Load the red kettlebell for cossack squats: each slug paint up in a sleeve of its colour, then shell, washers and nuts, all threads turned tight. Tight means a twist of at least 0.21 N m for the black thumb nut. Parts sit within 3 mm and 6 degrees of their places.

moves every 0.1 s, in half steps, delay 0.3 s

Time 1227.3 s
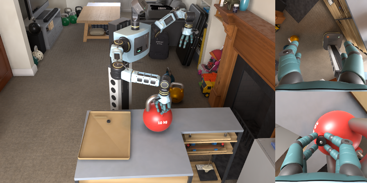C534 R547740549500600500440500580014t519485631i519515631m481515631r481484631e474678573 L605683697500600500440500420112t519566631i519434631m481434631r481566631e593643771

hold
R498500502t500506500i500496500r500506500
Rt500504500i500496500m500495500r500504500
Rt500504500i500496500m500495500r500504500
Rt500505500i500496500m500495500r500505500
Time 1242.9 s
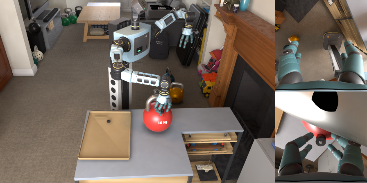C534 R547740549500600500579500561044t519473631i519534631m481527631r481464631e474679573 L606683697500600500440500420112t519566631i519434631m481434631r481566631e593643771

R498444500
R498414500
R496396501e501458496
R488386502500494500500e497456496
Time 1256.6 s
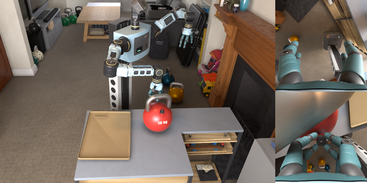C534 R538738583500600500401500514014t519484631i519515631m481515631r481485631e463674573 L605683697500600500440500420112t519566631i519434631m481434631r481566631e593643771

R498498500500360498500
R498500500500360500500
R498500500500360500500
R498500500500360500500
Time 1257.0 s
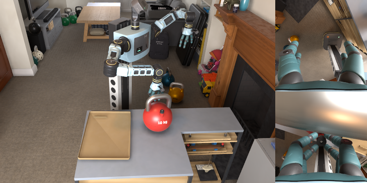C534 R538738583500600500414500448014t519484631i519515631m481515631r481485631e463674572 L605683697500600500440500420112t519566631i519434631m481434631r481566631e593643771

R498498502500360500500e504492499
R498498502500360500500
R498498502500358500500
R500498500500358500500
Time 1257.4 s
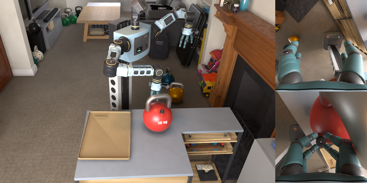C534 R538738583500600500484500401014t519484631i519515631m481515631r481485631e463674573 L605683697500600500440500420112t519566631i519434631m481434631r481566631e593643771

R498500500500360500500
R498500500500360500500
R498500500500360500500
R498498500500366500500
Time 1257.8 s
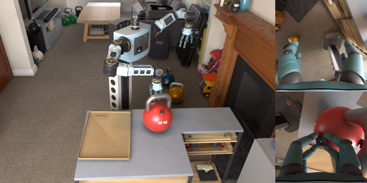C534 R538738583500600500550500414014t519484631i519515631m481515631r481485631e463673572 L605683697500600500440500420112t519566631i519434631m481434631r481566631e593643771

R498498500500402500500e504492499
hold
R498498502500478500500
hold
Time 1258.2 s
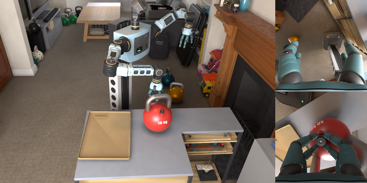C534 R538738583500600500596500472014t519484631i519515631m481515631r481485631e463673572 L605683697500600500440500420112t519566631i519434631m481434631r481566631e593643771

R498500502
hold
R498502500t500504500i500495500m500495500r500505500
R498504500
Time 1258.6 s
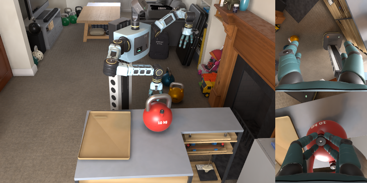C534 R538738583500600500599500488014t519484631i519515631m481515631r481485631e463672572 L605683697500600500440500420112t519566631i519434631m481434631r481566631e593643771

R498504500500510500500t500504500i500495500m500495500r500505500
R498502500500524500500t500505500i500495500m500495500r500505500
R498500500500554500500i500495500m500495500r500505500
R498498500500588500500t500505500i500495500m500495500r500505500
R498498500500618500500t500505500i500496500m500495500r500505500
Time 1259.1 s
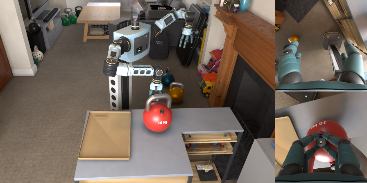C534 R538739583500600500599500485005t519488631i519510631m481511631r481489631e463672572 L605683697500600500440500420112t519566631i519434631m481434631r481566631e593643771

R498498500500634500500t500502499i500496498m500496498r500504498
R498500500500640500500t500505497i500490495m500490495r500509495
R498500502500642500500t500509495i500485492m500485492r500515492
R498498502500642498500t500510495i500485492m500484492r500516492e500498500
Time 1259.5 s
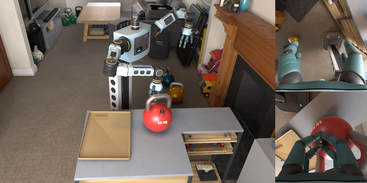C534 R538739583500600500575500434000t519492632i519507632m481507632r481493632e463673572 L605683697500600500440500420112t519566631i519434631m481434631r481566631e593643771

R498498502498642498500i500485492m500484492
R498498502498642500500r500515492
R498498502500642500500
R500498502500642500500
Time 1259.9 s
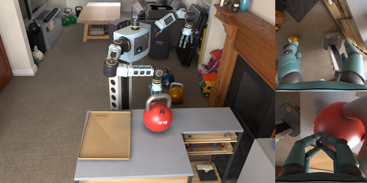C534 R538739583500600500516500401000t519493630i519505630m481506631r481495631e463674572 L605683697500600500440500420112t519566631i519434631m481434631r481566631e593643771

R500498500500642498500
R500498500500642500500
R500498500500642500500e502500500
R500498502500644500500
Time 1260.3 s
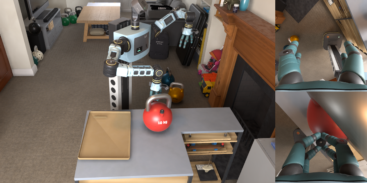C534 R538739583500600500442500419000t519493630i519505630m481506631r481495631e463674573 L605683697500600500440500420112t519566631i519434631m481434631r481566631e593643771

R500498500500644500500
R500498500500642500500
R500498500500642500500
R500498500498642500500e504498499
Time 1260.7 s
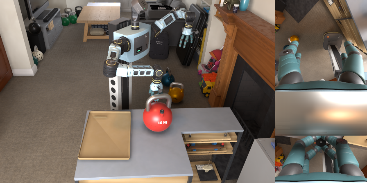C534 R538739583500600500401500484000t519493630i519505630m481506631r481495631e463674573 L605683697500600500440500420112t519566631i519434631m481434631r481566631e593643771

R500498500498642500500
R500498500498642500500
R498498500500642500500
R498498500500644500500
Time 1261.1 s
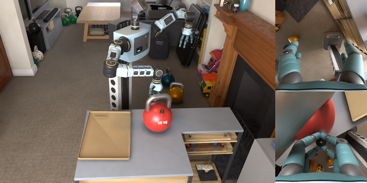C534 R538739583500600500419500559000t519493630i519505630m481506631r481495630e463675573 L605683697500600500440500420112t519566631i519434631m481434631r481566631e593643771

R498498500500644500500
R500496500500642500500e502498500
R500496500500642498500
R498498500500642498500
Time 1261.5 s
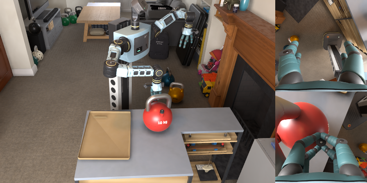C534 R538739583500600500485500599000t519493630i519505630m481506631r481495630e463675573 L605683697500600500440500420112t519566631i519434631m481434631r481566631e593643771

R498498500500642500500
R498498500500620500500
R498498500500578500500
hold
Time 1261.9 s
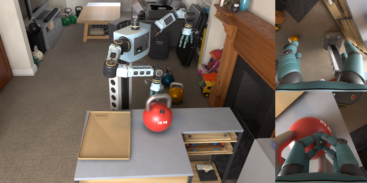C534 R538739583500600500567500575000t519493630i519505630m481506631r481495630e463675573 L605683697500600500440500420112t519566631i519434631m481434631r481566631e593643771

R498496500
hold
hold
R498496500500484500500t499506497i500491495m500489494r500510495
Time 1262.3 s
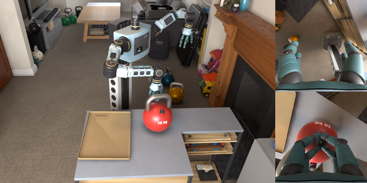C534 R538739583500600500587500548000t519493630i519505630m481506631r481495630e463676573 L605683697500600500440500420112t519566631i519434631m481434631r481566631e593643771

R498494500500462500500t499501500i500498499m500497499r500502499
R498494500500426500500t499492500i500508500m500507500r500492500
R498494500500394500500t500492501i500509500m500509500r500491500e504494499
R498498500500372500500t500492501i500509500
R498500500500362500500
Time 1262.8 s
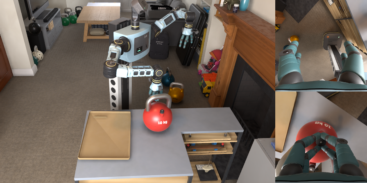C534 R538739583500600500584500554000t519493630i519506631m481506631r481494631e462676573 L605683697500600500440500420112t519566631i519434631m481434631r481566631e593643772

R498500502500358500500t500499500i500503500
R498500502500358500500
R498498502500358500500i500499500e506490499
R498500502500358500500i500499500
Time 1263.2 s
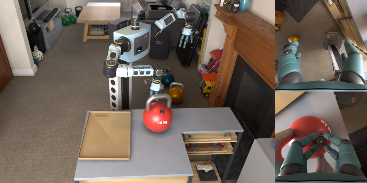C534 R538738583500600500527500596014t519485631i519515631m481515631r481486631e462675573 L605683697500600500440500420112t519566631i519434631m481434631r481566631e593643771

R498498500498356500500
R498500500498356500500
R498498500500356500500
R498498502500358500500
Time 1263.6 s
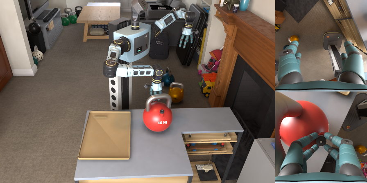C534 R538738583500600500451500587013t519485631i519515631m481515631r481485631e463674573 L605683697500600500440500420112t519566631i519434631m481434631r481566631e593643771

R498498502500358500500
R498498500500358500500
R498500500500356500500
R498500500500356500500e504492499
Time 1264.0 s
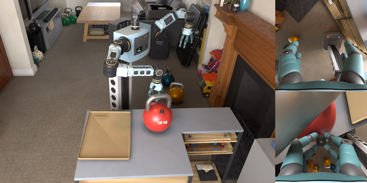C534 R538738583500600500406500535013t519485631i519515631m481515631r481485631e463674573 L605683697500600500440500420112t519566631i519434631m481434631r481566631e593643771

R498500500500356500500
R498498500500358500500
R498498502500358500500
R498498500500358500500
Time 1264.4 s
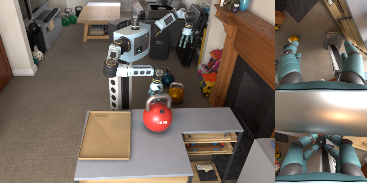C534 R538738583500600500409500458013t519485631i519515631m481515631r481485631e463674573 L605683697500600500440500420112t519566631i519434631m481434631r481566631e593643771

R498498500500356500500
R498500500500356500500
R498500502500356500500
R498500502500358500500e504492499
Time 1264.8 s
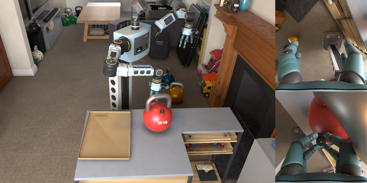C534 R538738583500600500475500403013t519485631i519515631m481515631r481485631e463673572 L605683697500600500440500420112t519566631i519434631m481434631r481566631e593643771

R498500502500358500500
R500498500500358500500
R498498500500356500500
R498498500500364500500
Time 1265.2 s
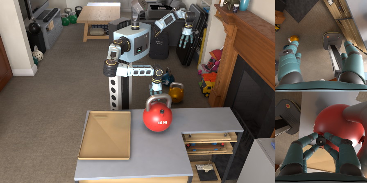C534 R538738583500600499552500414013t519485631i519515631m481515631r481485631e463673572 L605683697500600500440500420112t519566631i519434631m481434631r481566631e593643771

R498500500500400500500
hold
hold
hold
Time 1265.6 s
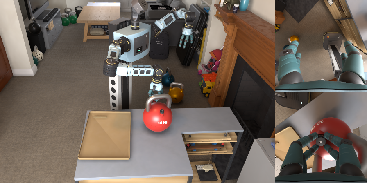C534 R538738583500600500594499466013t519485631i519515631m481515631r481485631e463673572 L605683697500600500440500420112t519566631i519434631m481434631r481566631e593643771

R498498502500498502500
hold
R498498500500500500500
hold
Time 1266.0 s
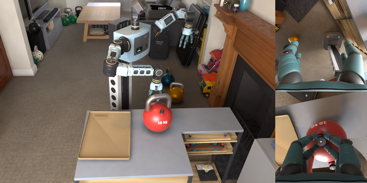C534 R538738583500600500600500490013t519485631i519515631m481515631r481485631e463673572 L605683697500600500440500420112t519566631i519434631m481434631r481566631e593643771

R498500500t500505500i500496500m500495500r500504500
R498504500
R498504502500508500500i500496500r500504500
R498504500500524500500t500505500i500496500m500495500r500504500
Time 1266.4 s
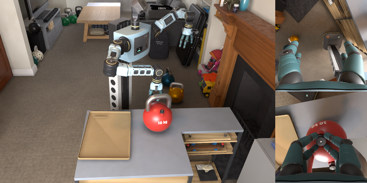C534 R538738583500600500600500491013t519485631i519515631m481515631r481485631e463673572 L605683697500600500440500420112t519566631i519434631m481434631r481566631e593643771

R498500500500554500500t500505500i500496500m500495500r500504500
R498500500500590500500t500505500i500496500r500504500
R498498500500618500500t500504500i500496500m500495500r500504500e502498500
R498500500500634500500t500501500m500499500r500502500
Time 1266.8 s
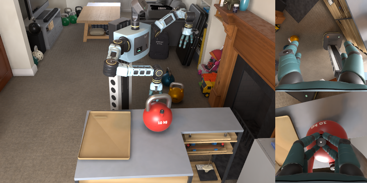C534 R538739583500600500599500487004t519490631i519511631m481510631r481489631e463673572 L605683697500600500440500420112t519566631i519434631m481434631r481566631e593643771

R498500500500640500500t500505498i500494497m500493497r500505498
R498500500500642500500t500509495i500488494m500488493r500511494
R498500500500644500500t500512494i500485492m500484491r500515492
R498498500500644498500
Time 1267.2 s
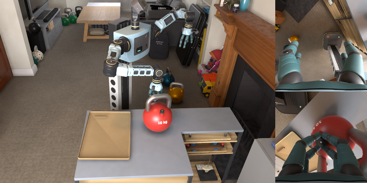C534 R538739583500600500570500429000t519493632i519508631m481508632r481492631e463673572 L605683697500600500440500420112t519566631i519434631m481434631r481566631e593643771

R498498500498644498500i500486493m500485493r500514493e502496500
R498498500498644500500
R498498502500644500500
R498498500500644500500m500485492
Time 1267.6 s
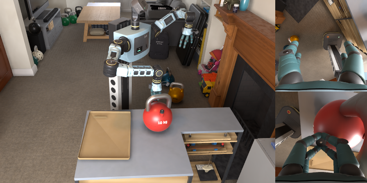C534 R538739583500600500499500400000t519495631i519506630m481506630r481494630e463674573 L605683697500600500440500420112t519566631i519434631m481434631r481566631e593643771

R498498500500642498500
R498498500500642500500
R498498500500642500500
R500498500500644500500
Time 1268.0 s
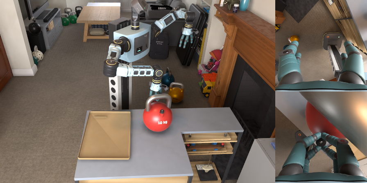C534 R538739583500600500428500431000t519495631i519506630m481506631r481494630e463674573 L605683697500600500440500420112t519566631i519434631m481434631r481566631e593643771

R498498500500644500500e502500500
R498498500500644500500
R498498500500644500500
R498498500500644500500
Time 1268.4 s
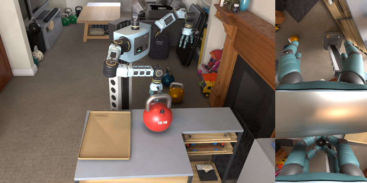C534 R538739583500600500400500502000t519495631i519506630m481506631r481494630e463675573 L605683697500600500440500420112t519566631i519434631m481434631r481566631e593643771

R498498500500644500500
R498496500500642500500e502498500
R498496500500642500500
R498496500500642500500
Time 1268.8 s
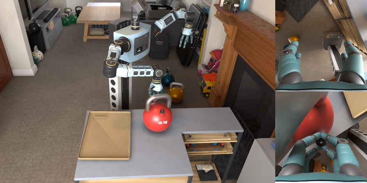C534 R538739583500600500432500573000t519495631i519506630m481506631r481494630e462675573 L605683697500600500440500420112t519566631i519434631m481434631r481566631e593643771

R498498500500644500500
R498498500500644500500
R498498500500644500500
R498496500500644500500e504496499
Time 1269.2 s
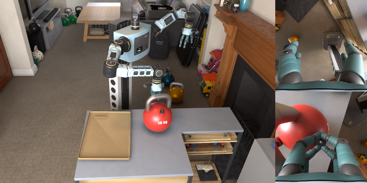C534 R538739583500600500503500600000t519495631i519506630m481506631r481494630e462675573 L605683697500600500440500420112t519566631i519434631m481434631r481566631e593643772

R498496500500620500500
R498496500500578500500
hold
Rt499509496i500488495m500487494r500512495
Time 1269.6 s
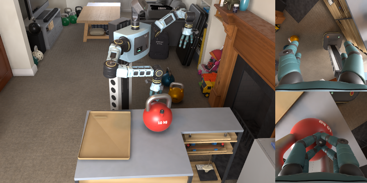C534 R538739583500600500567500575000t519495631i519506630m481506631r481494630e463676573 L605683697500600500440500420112t519566631i519434631m481434631r481566631e593643772

Rt499507497i500491496m500490495r500509496
hold
R498498500500498500500
R498496500500484500500t500503498i500495497m500494497r500505497
